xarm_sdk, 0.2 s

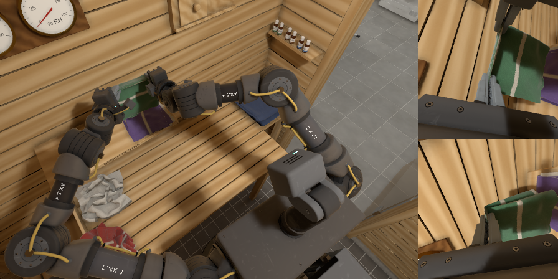R 703 85 586, 95 7 -30, -30 -2 -95, 4. L 695 207 591, 84 -48 -26, -30 -2 -95, 3. Base. Camera 51 262 1189, 44 -30 -85, -54 -84 2
right.set_servo_cartesian([702.6, 84.6, 586.5, -107.4, 0.2, -85.6])
right.set_gripper_position(30)
left.set_servo_cartesian([694.6, 207.4, 591.4, -105.0, -9.5, -117.4])
left.set_gripper_position(27)
base.move(0.0, 0.0, 0.0)

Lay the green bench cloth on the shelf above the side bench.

right.set_servo_cartesian([734.6, 86.4, 584.0, -106.3, 0.1, -85.6])
right.set_gripper_position(11)
left.set_servo_cartesian([726.0, 210.0, 588.0, -104.2, -9.0, -117.4])
left.set_gripper_position(18)
